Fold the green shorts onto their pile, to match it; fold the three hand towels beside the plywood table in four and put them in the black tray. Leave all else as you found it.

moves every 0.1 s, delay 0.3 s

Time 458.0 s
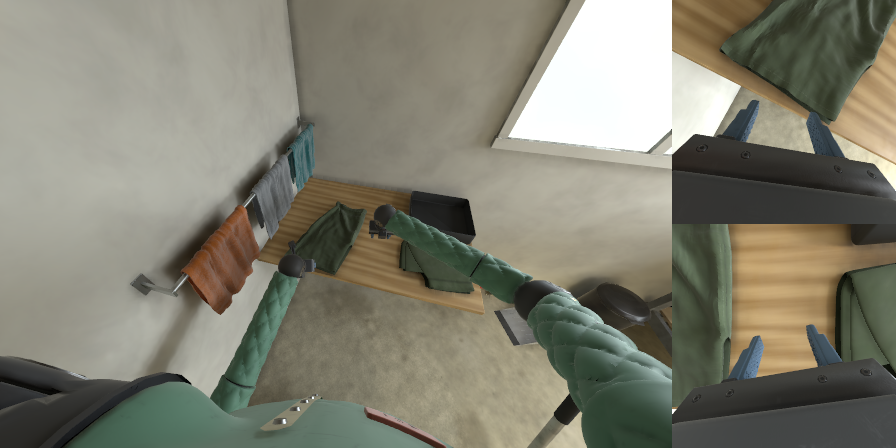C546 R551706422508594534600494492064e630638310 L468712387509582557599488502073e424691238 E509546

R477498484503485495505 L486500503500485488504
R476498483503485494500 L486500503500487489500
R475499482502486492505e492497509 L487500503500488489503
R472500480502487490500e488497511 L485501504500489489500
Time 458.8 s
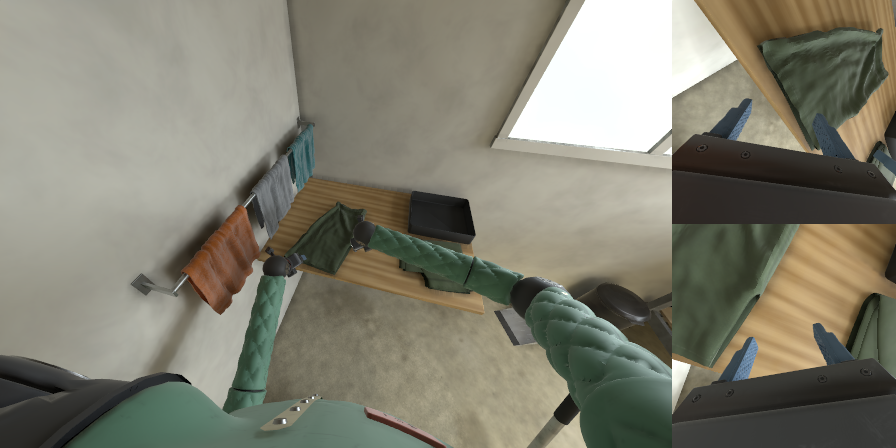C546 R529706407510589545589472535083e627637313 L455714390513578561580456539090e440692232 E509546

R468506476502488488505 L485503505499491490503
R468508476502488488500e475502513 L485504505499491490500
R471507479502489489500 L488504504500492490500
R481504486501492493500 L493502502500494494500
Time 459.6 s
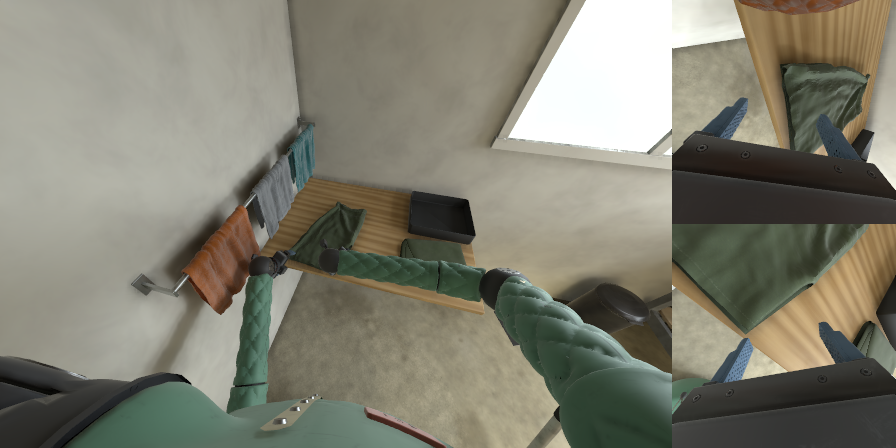C546 R509711392520581554564447556093e613639320 L446717394519575563557439555097e448693234 E509546

hold
R501499498 L501498499
R502499498
L501498498
hold
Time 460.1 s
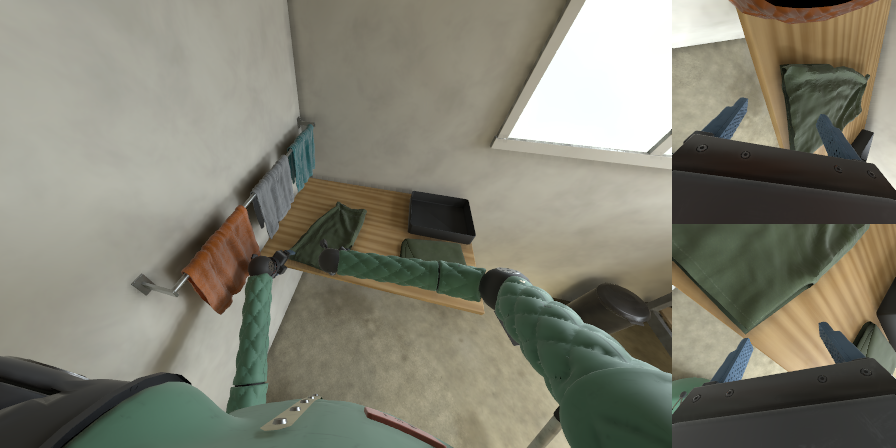C546 R508712392520582554564447556093e613639320 L445717394519575563557439555097e447693234 E509546

R500498499
hold
R494501495501497497504 L498500501500498498504
R483505488502493493500 L493502503499494494500
R475509483502489489509 L491505504499492491508
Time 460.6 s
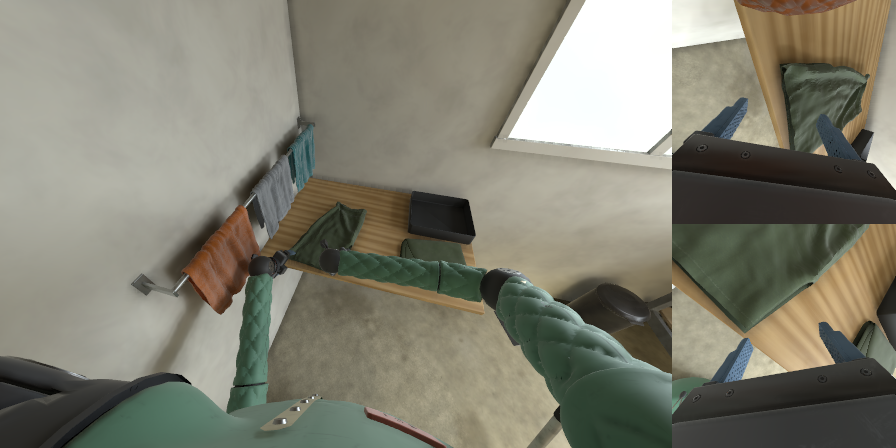C546 R509712392520582554564447556093e613639320 L446717394519575563557439555097e447693234 E509546

R474510484502488488500 L492505505499492489500
R478510487502488488505e476498512 L493506505499491489503
R482510490502488488500e478496512 L495506504499491490500
R486511493502489489503e480497510 L497507503499492491500
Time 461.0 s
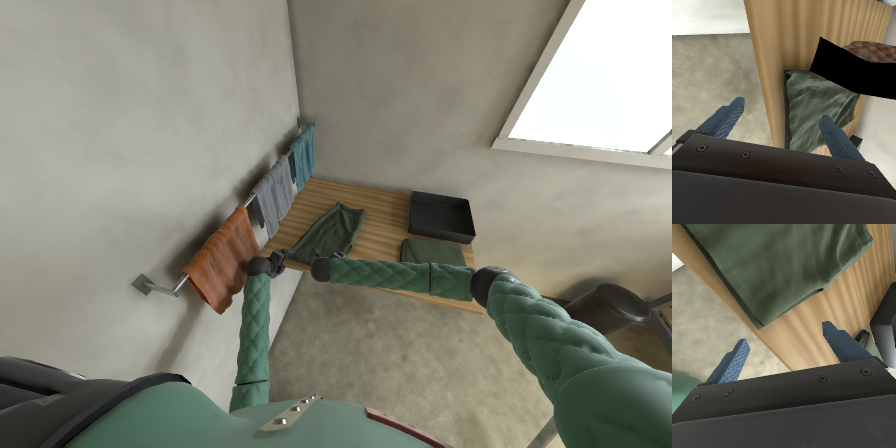C546 R500715386523577560548438562102e605641323 L443719396522574564544434561105e451692236 E509546

R491511497501491492500 L500507503500493493500
R493512499501494495500 L502508504500496495500
R495514501 L502510505500498498500
R496517500 L502512507
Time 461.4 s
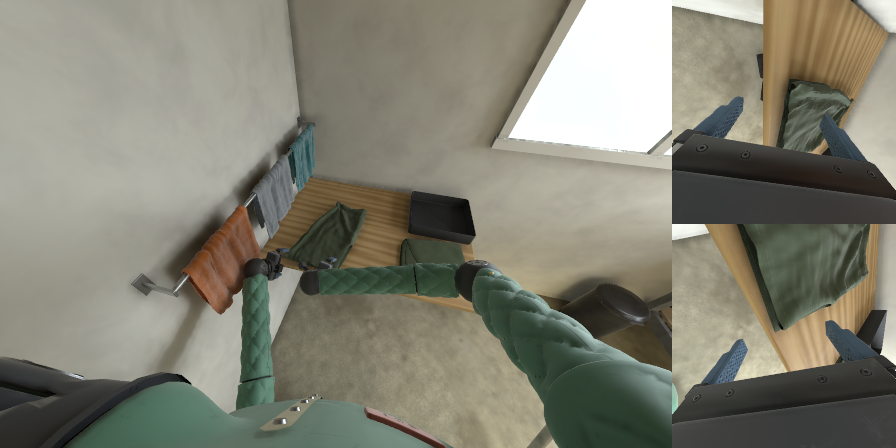C546 R494721383525572565527430566110e597639326 L441723398524571566527430566108e457692238 E509546

R496518500 L503514508
R497518500 L503514508
R498516501e491504499 L503513507
R500513501 L503511507
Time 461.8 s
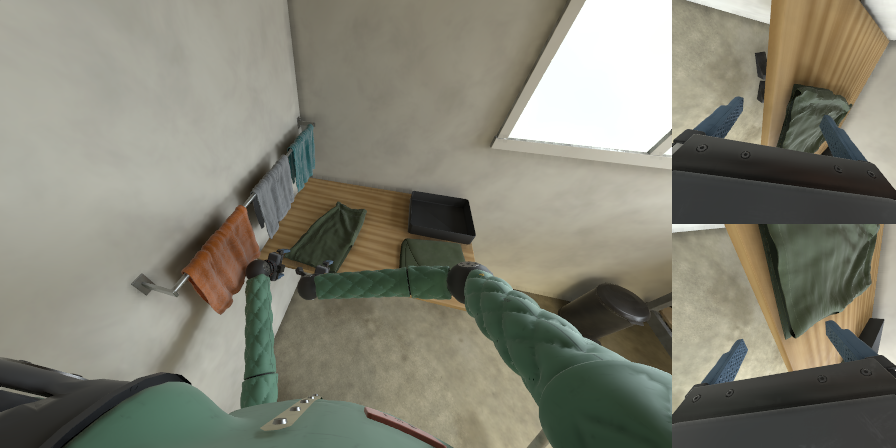C546 R491728384525571566525429566110e593643325 L442729401524571566524429566108e457692241 E509546

R500510500 L502509507
R501509500 L502507506
R501508501 L502507505
R502507502 L502506505
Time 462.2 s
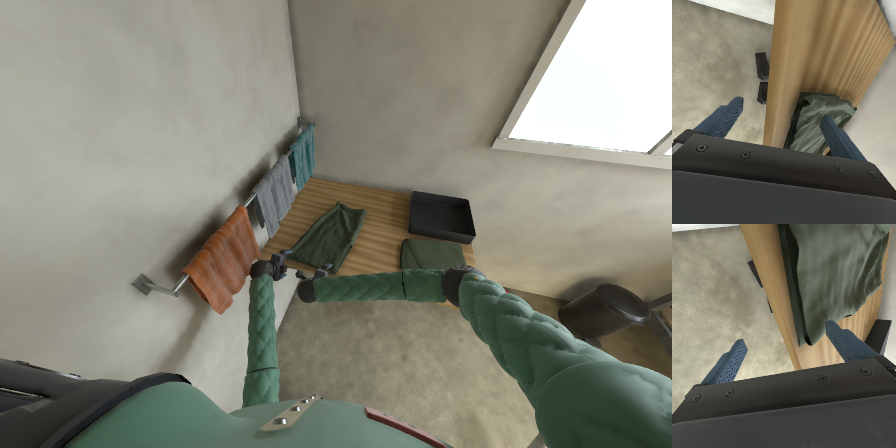C546 R491734385525571566525429566110e590644324 L443734405524571566524429566108e457692244 E509546

R502506502 L502505505
R502506504 L502505504
R502505504 L502504504
R502504504 L502504504
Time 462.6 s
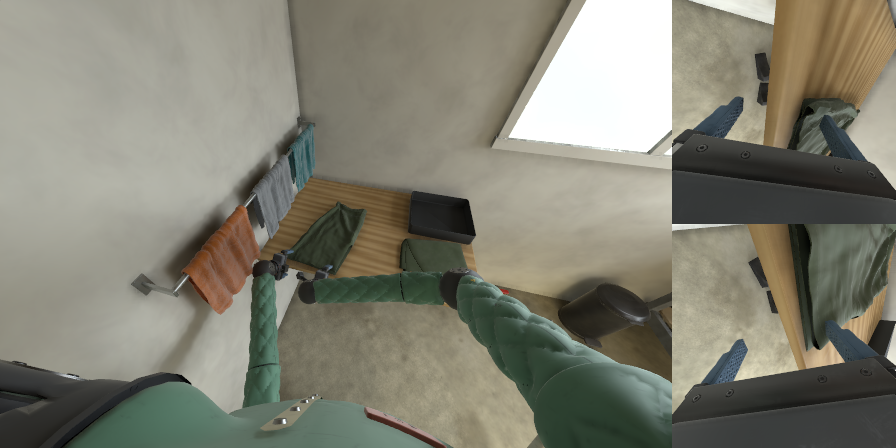C546 R491738386525571566525429566110e589646323 L443738407524571566524429566108e457692247 E509546

R502503504 L502503503
R502502505 L502503503
R502502505 L501502503
R502501504 L501501502
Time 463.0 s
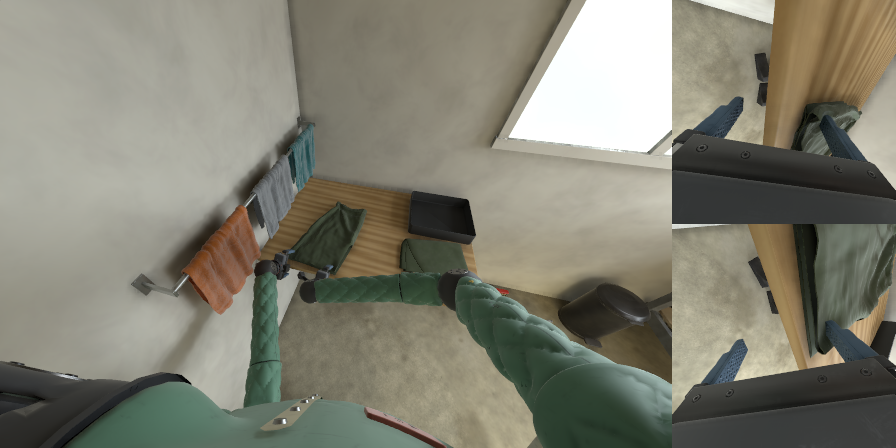C546 R492741388525571566525429566110e588646323 L444740409524571566524429566108e457692249 E509546

R502501504 L501501502
R502501504 L502501502
R502501504 L502501502
R502501503 L501501502
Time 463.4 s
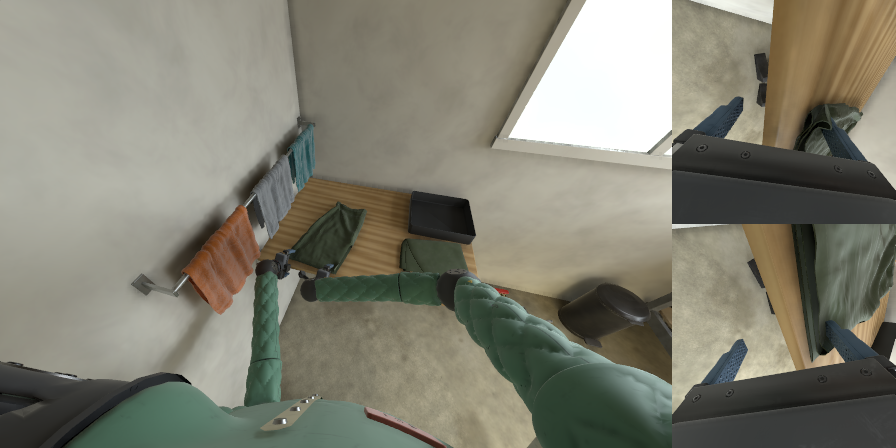C546 R492742390525570567525429566110e587646323 L444741410524571566524429566108e457692250 E509546

hold
hold
hold
R501501498 L501500496
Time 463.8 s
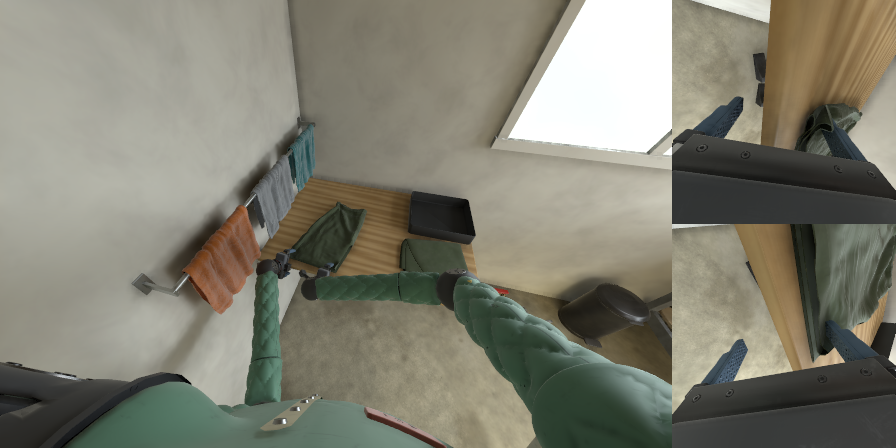C546 R493742392525570567524428565110e587646324 L444742412525570567524429566108e456692252 E509546

R501501495 L501500492
R502501492e501499501 L502500489
R502501489 L502500487
R502501488 L501501485
R503501487 L501501484
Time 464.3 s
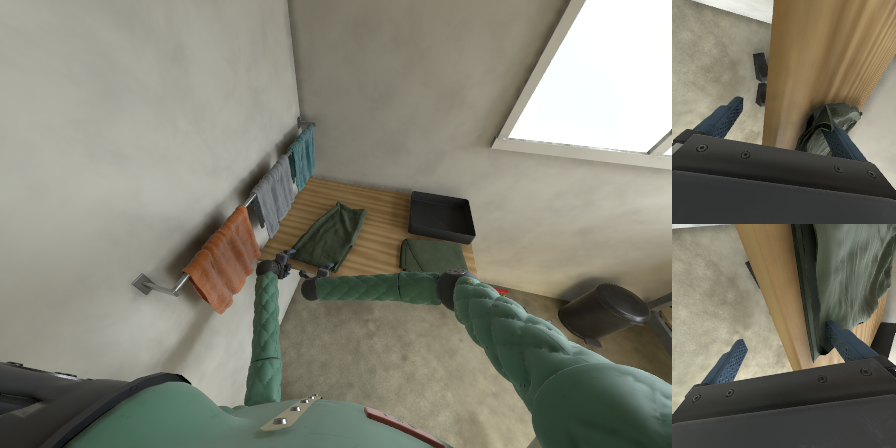C546 R493742391525570567524428565110e587646324 L445742410524570567524429566108e457692249 E509546

R503501487 L501500483
R502501486 L502501483
R502501486 L502501482
R502501486 L502501482
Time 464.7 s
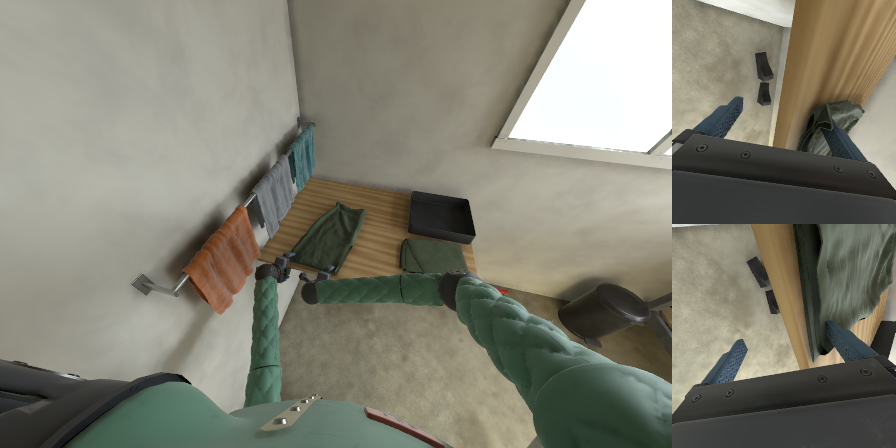C546 R493742387525570567524428565110e589647323 L445742405524570567524429566108e457692245 E509546

R502502486 L502501483
R502502486 L502501483
R502502487 L501501484
R502502489 L501501486
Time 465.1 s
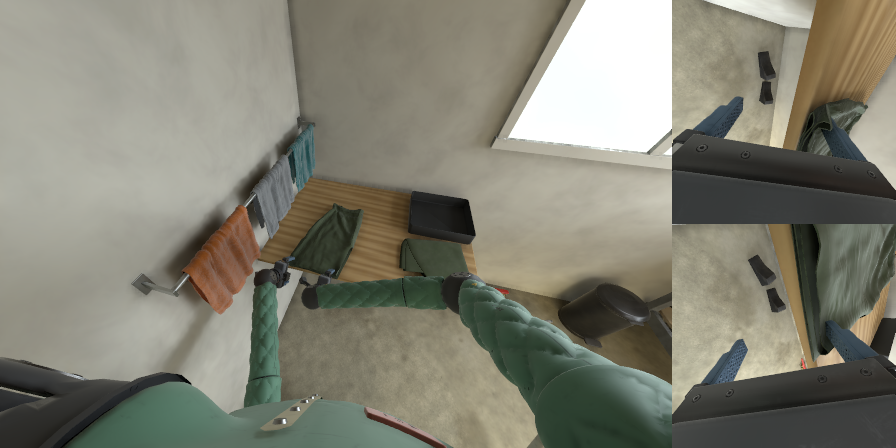C546 R494742383525570567524428565110e591648322 L445742399524570567524429566108e458692239 E509546

R502502490e501500500 L501501488
R502502491498500500500 L501501490
L501501493
hold
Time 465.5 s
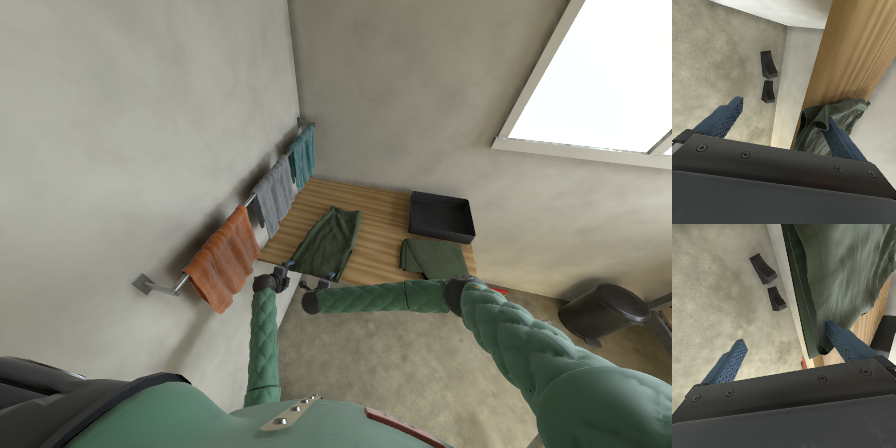C546 R494742379525570567524428565110e592649320 L446742394524570567524429566108e459692234 E509546

hold
hold
hold
hold
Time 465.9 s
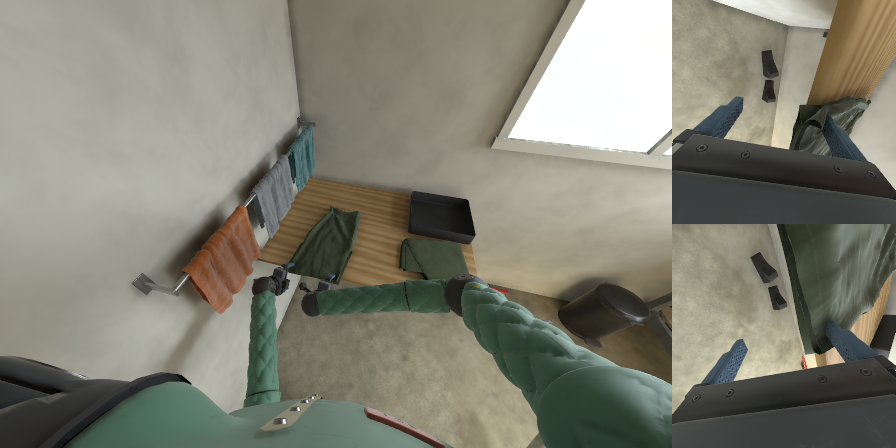C546 R495742377525570567524428566110e592648321 L446742392524570567524429566108e459692232 E509546

hold
R502498499499500501485 L501498499499500500487
R502495501499500501470 L502494500499500500472
R502492502 L502492501
R502491502499500500461 L502491501499500501461
R502492502 L502494500
R501492503500500500485 L502495502499500500485
R501492503 L502492503
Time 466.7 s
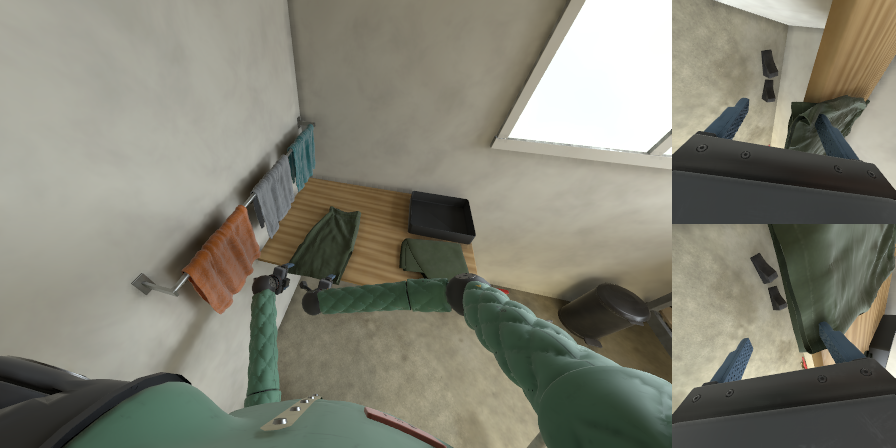C546 R495740377524570567524429566071e594647321 L446739392524570567524428566072e460691232 E509546

R502491503500500500485 L501492502500500500485
R502491503 L502492503
R502492504500500500485 L503492504500500500490
R502493504 L503492505500500500490
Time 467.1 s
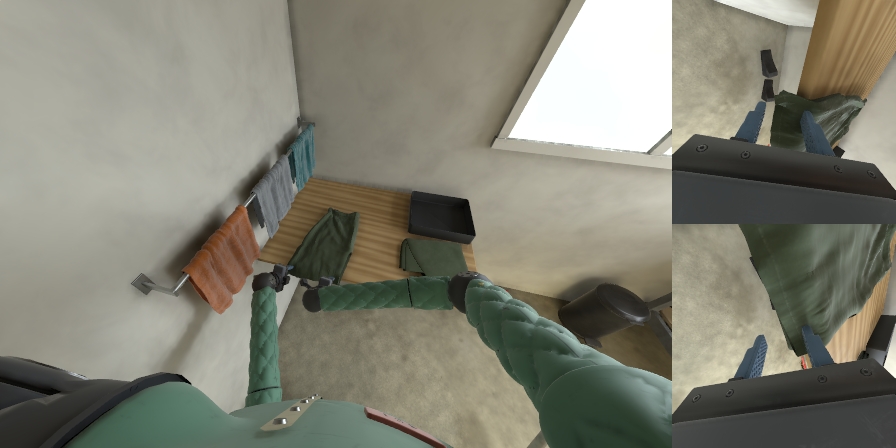C546 R496738379524570567524429566050e595646322 L447737393524571567524429567050e461692233 E509546

R503493505500500500480 L503492505500500500490
R503493504 L502492505500501500490e493501509
R503493504 L502493504500501500493e488501507
L501495502500500500493e490501506
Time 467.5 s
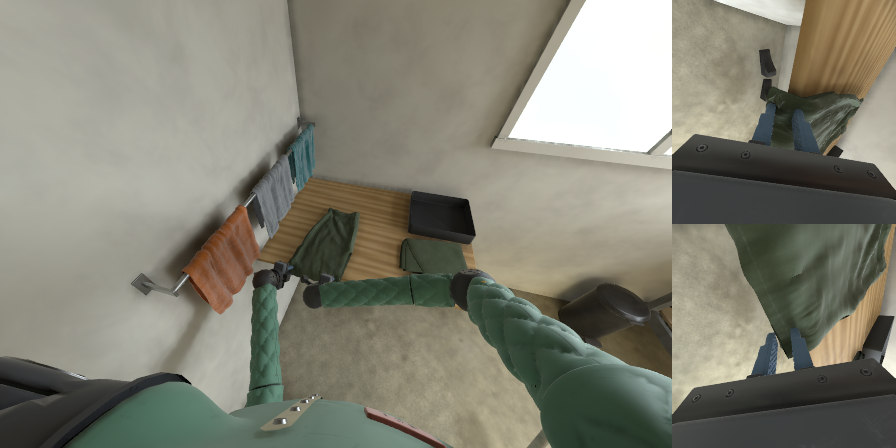C546 R496735381524571566524429566020e596645323 L447734395524571566524429567025e461692235 E509546

L500498500500500500495
hold
L501498500
hold
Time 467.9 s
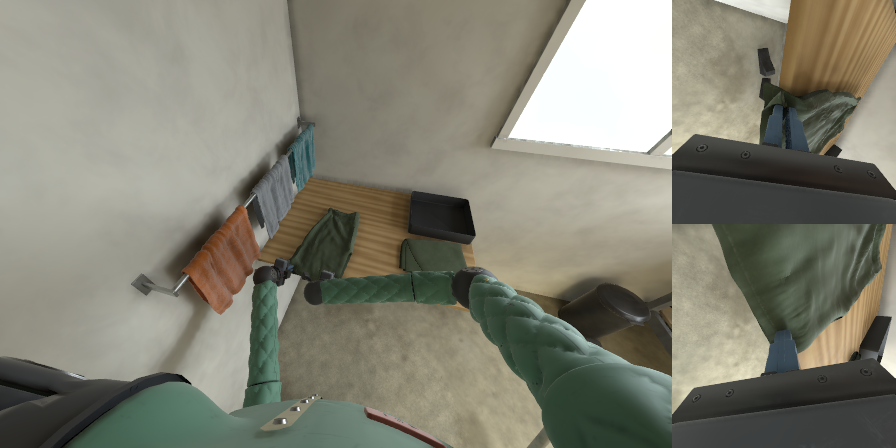C546 R497733382524571566524429567000e597643323 L448732397525571566524429567007e458692236 E509546

hold
hold
hold
hold
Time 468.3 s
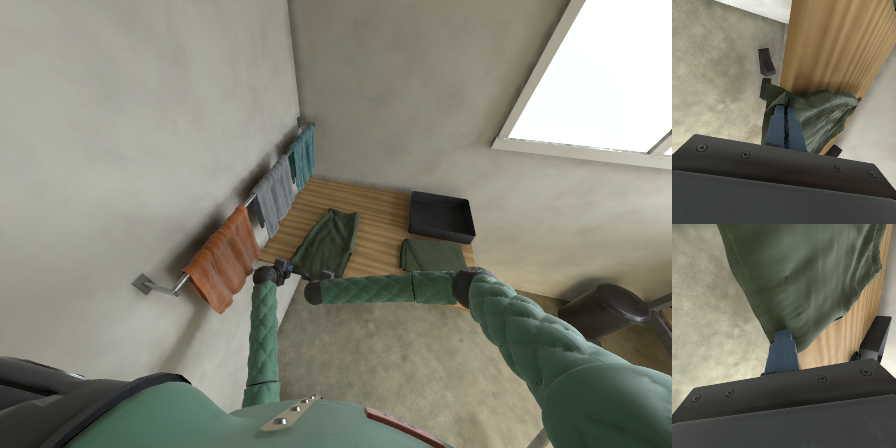C546 R497733383524571566524429566000e597643323 L448732397525571566524430567003e458692236 E509546

hold
R500498499500500500510 L501498500501500500510
R500497498501500500509 L501498499502500500507
R500496497503500499519 L500497498503500499520
R500496496504500499500 L499496496504500499500
R499496495504500499524 L499496494505500499524
R498496493505500498500e494500502 L499497493505500498500
R498497492506500498513 L498497492506500497511
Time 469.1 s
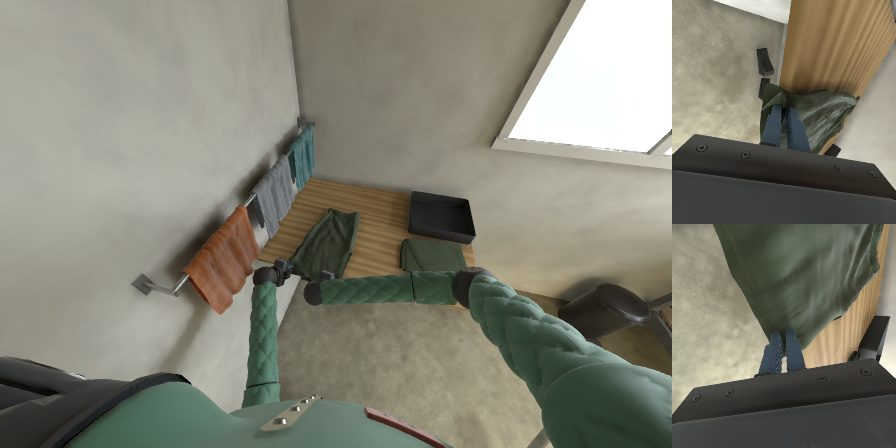C546 R497732382525569568523427565008e596644323 L448732396525569568524428565022e457692234 E509546

R498498491508499497500 L498499490508500497500
R497500488511498496514 L498500487510500496513
R496502485512497496500 L498502485512500495500
R497505483512497496515 L497503484513500495513
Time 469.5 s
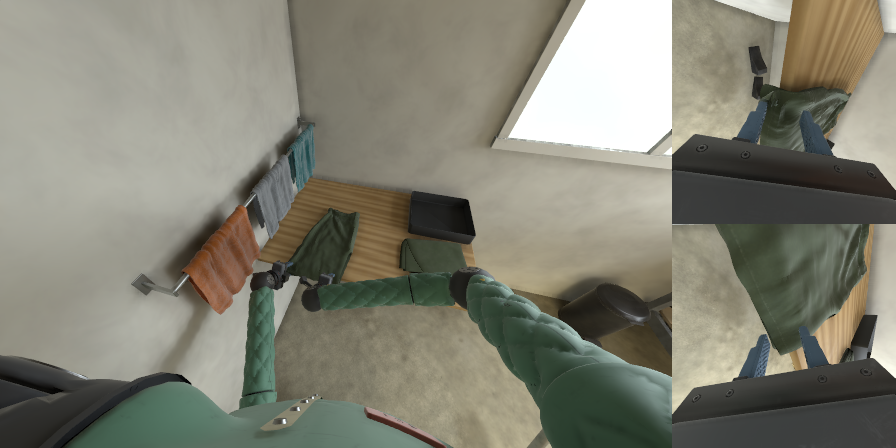C546 R496731380526564572522423560045e595644323 L447731394527564572522423560049e456692230 E509546

R498506485513497496500 L498505484513500495500
R498506489513498496508e485507497 L499505487513500495507
R499508493513498496500 L500506493513500495500
R501508499513497496500 L500508499513500495503e467499500
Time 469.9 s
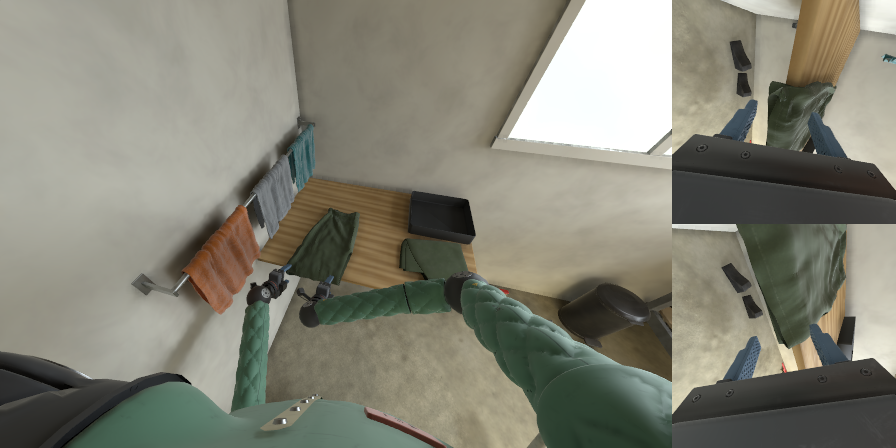C546 R495733374527550583515413547074e592648321 L446732388530549582517413546075e449691219 E509546

R503509503513497496500 L502509504513500495500e490502509
R504507507512498496503 L504508507512500496500
R505504508509498498500 L505503510509500497500
R505500510505499499500 L505499512505500498500
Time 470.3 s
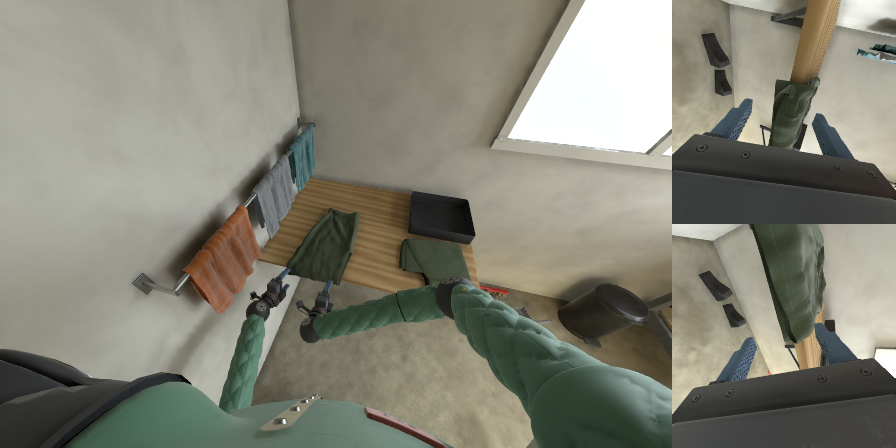C546 R495736372526531592508405530082e586651320 L446736386533531589510405529085e435690214 E509546

R504498512 L505497513
R504498514 L504497513
R504498514e499494506 L504497514
R505497515 L505498514
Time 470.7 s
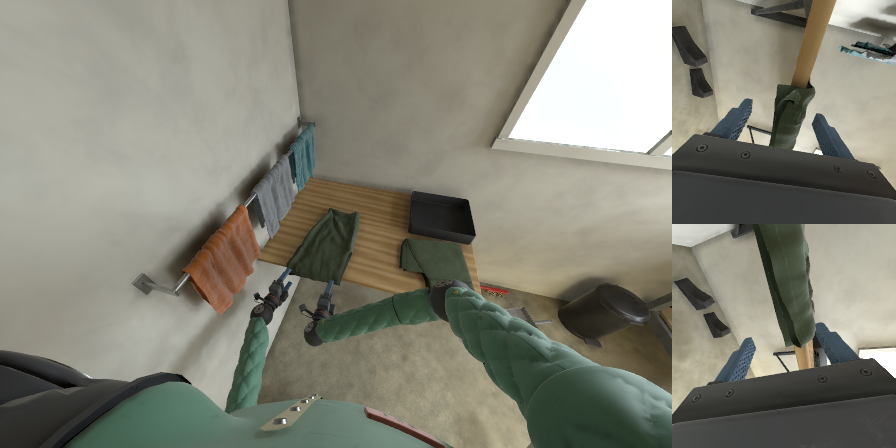C546 R496738376524517595504402517085e582652319 L447738390534517592506402517085e441691220 E509546

R505496514 L505497513
R505497511 L505496511
R503498506 L504497506
hold
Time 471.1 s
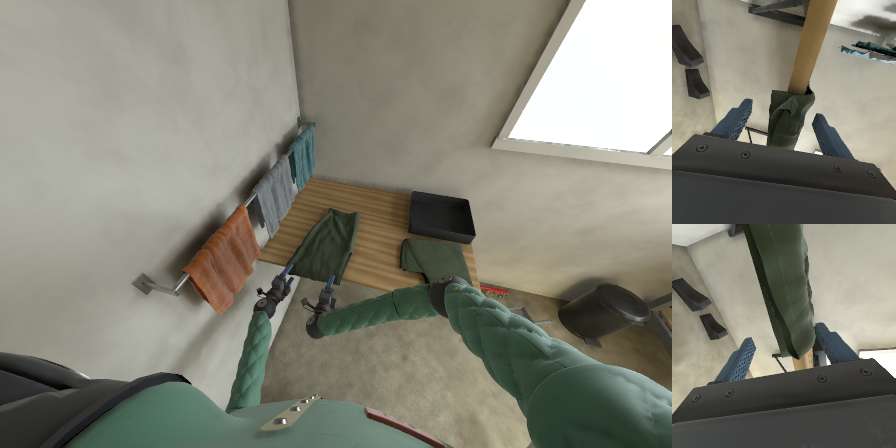C546 R498738383524517595504402517085e583650321 L449738397534517592506402517085e441692226 E509546

hold
hold
R500495498500500500487 L500495498500500500488
R500492497500500500473 L500492498500500500473
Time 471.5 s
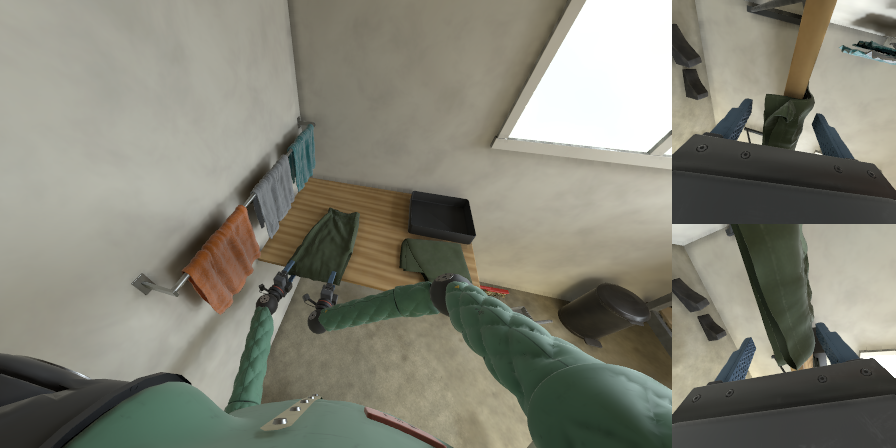C546 R499738385524518595504402517085e583649321 L450737399534518592506402517085e441692227 E509546

R500490495 L500490495e491499499
R500489494500500500486 L499489493501500500486e491499497
R500489494 L499490494e493499497
R500490496501500500486 L500490496500500500486e494500500
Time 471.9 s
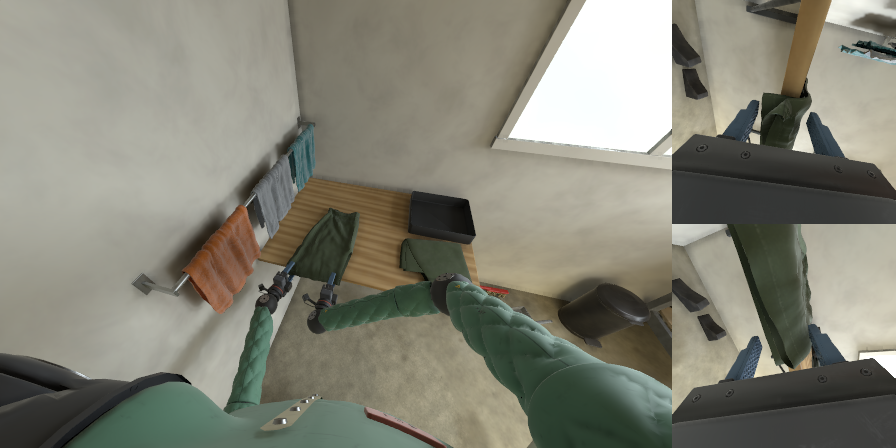C546 R498736385524518595504402517058e584649322 L450736399534518592505402517058e439692226 E509546

R500491498 L500490498
R501493499500500500490 L500492499500500500490
R501496500500500500486 L500496499500500501490
R501499500500500500490 L501499500500500500490
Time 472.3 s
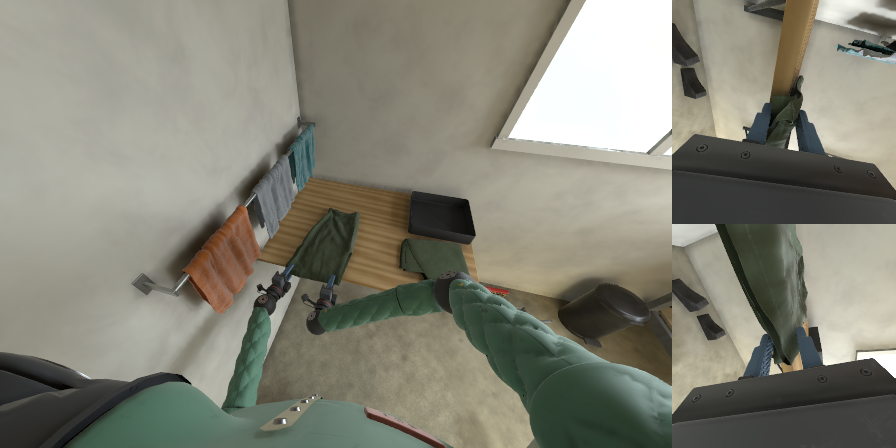C546 R498732383524517596504402517030e586648323 L449732397534517592506402517030e436691223 E509546

R500502498500500500492 L501501499501500500490
R501503498500500500495 L500502499501500500490
L500501498500500500493
R501499499 L501499499500500500495
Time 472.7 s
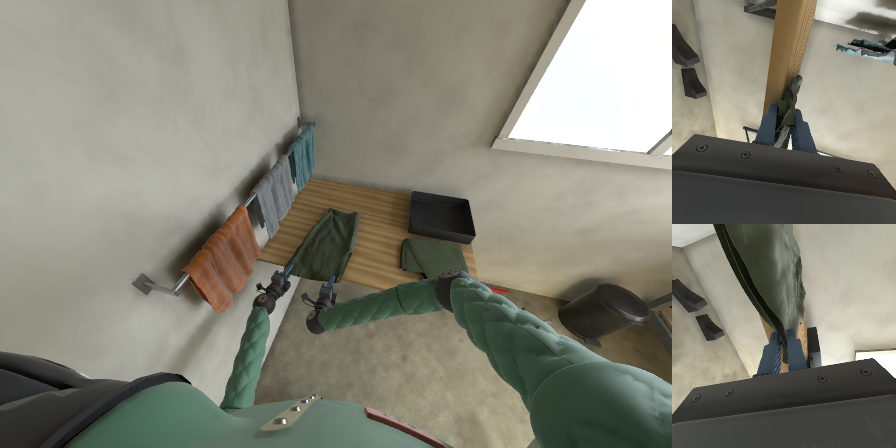C546 R498731383524517595504402517010e586647323 L449731397534518592506402517020e435691223 E509546

L501499499
hold
hold
hold
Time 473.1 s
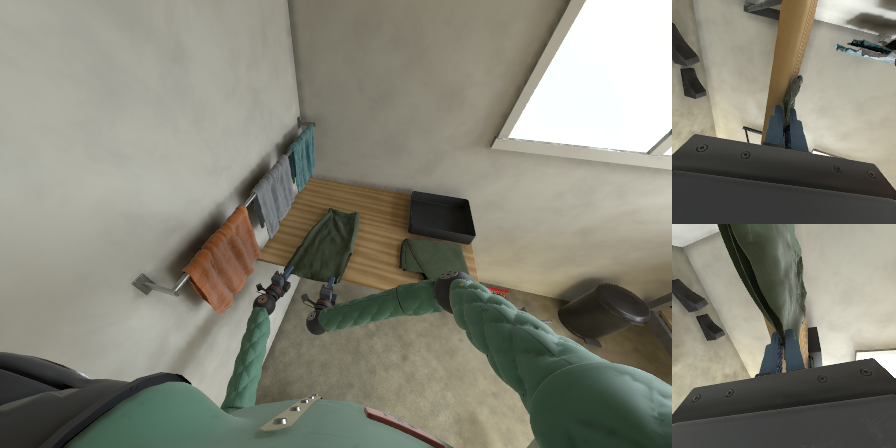C546 R498732383524517596504402517006e586648323 L449732397534517593506401516006e437691224 E509546

L501498499500500500490
hold
hold
L500499499
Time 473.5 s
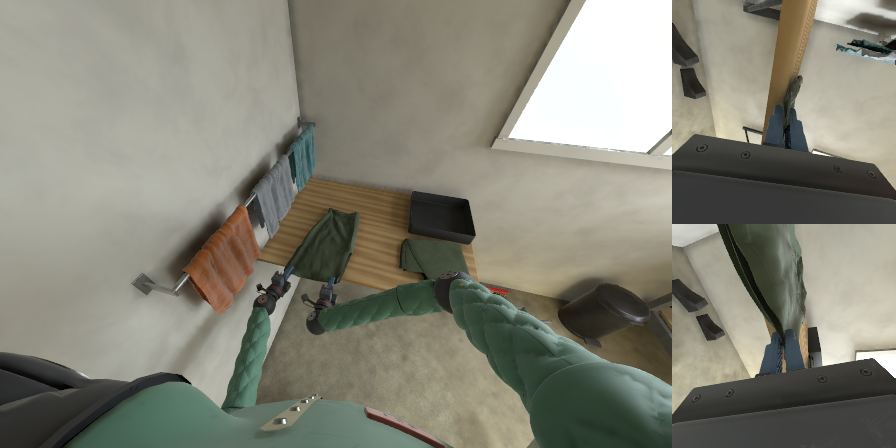C546 R498732383524517596504402517006e586648323 L449732397534517593506401516005e437691224 E509546

hold
Le503501505
Le512501505
Le520501505
Le523501506
L501499499499500501500e519501506
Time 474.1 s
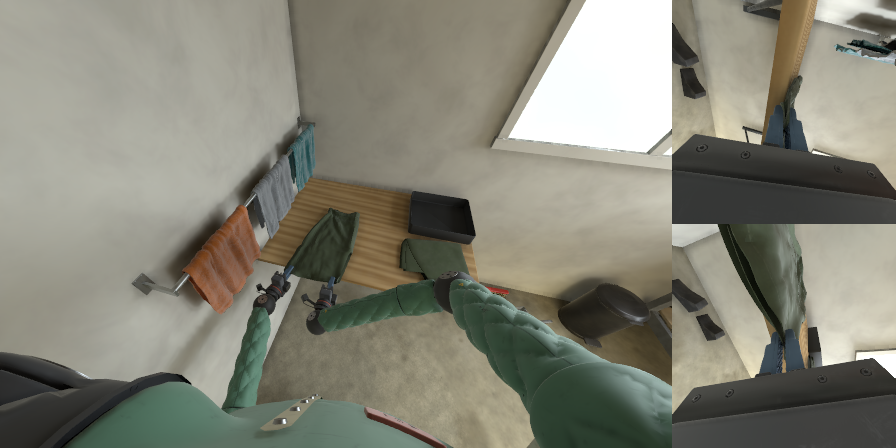C546 R498732383524517596504402517006e586648323 L449732397534517593506401516005e437691224 E509546

R500499499497500501500 L501499499497499501500e506501504
R500498498495500501500 L500498499495499502500e495500502
R501497498494500502500 L499498498493499502500
R500497498493500502500e507494504 L500497498493499502500e496500502
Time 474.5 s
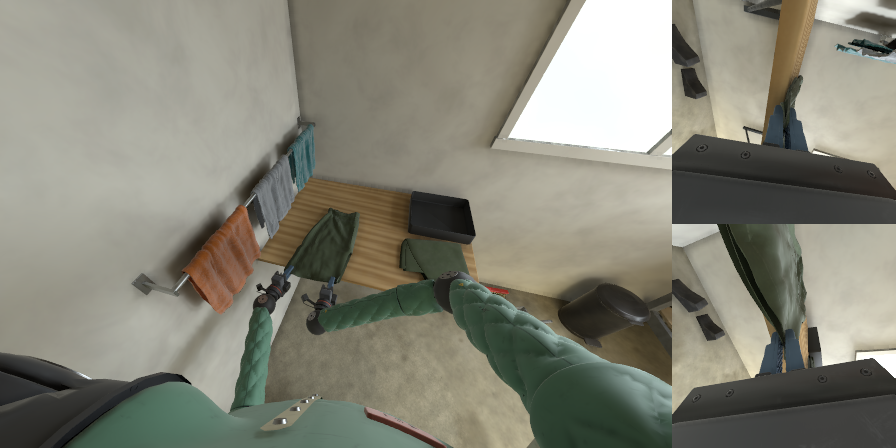C546 R498733383524518595504402517006e585648323 L449732397534518592506402517005e446692224 E509546

R501498498492500502500 L501497498493499503500
R501497498491500503500 L500496498491498503500e514500505
R502496497490500503500 L500495498490498503500e518500506
R501494497489500503500 L499494497490498504500e526500508
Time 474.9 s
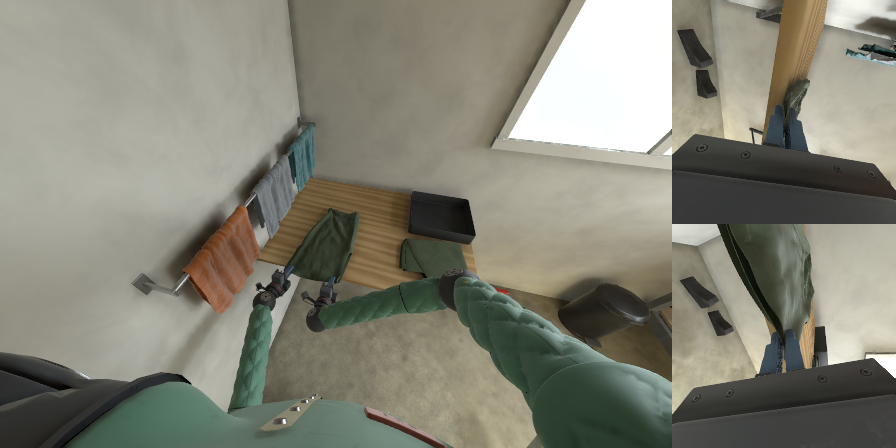C546 R498732383523527593506404526006e588646324 L449732397532527591508404526005e444692223 E509546

R500494496489500503500 L499495496489497504500e534500510
R500494495489500503500 L499494496489497504500
R501494495489500503500 L498494496489497504500e520499511
R500493495488500503500 L498493495489498504500e506500510
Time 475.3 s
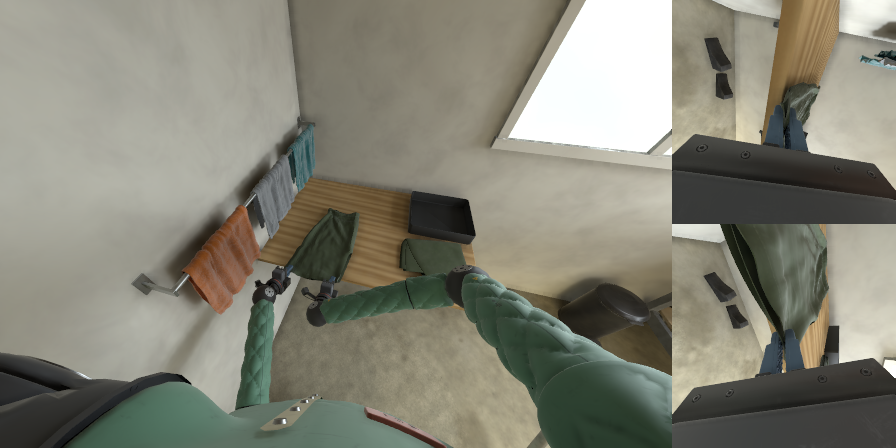C546 R498731382522542588510409541006e593643325 L448730396528541587512409540005e451691224 E509546

R500492494488500503500 L498492494488498504500e499501509
R500491493488500503500 L498492493487498504500e498501509
R499491489488500503500 L497491490488498504500e498501508
R497491484488500503500 L495490484488499504500e489501503
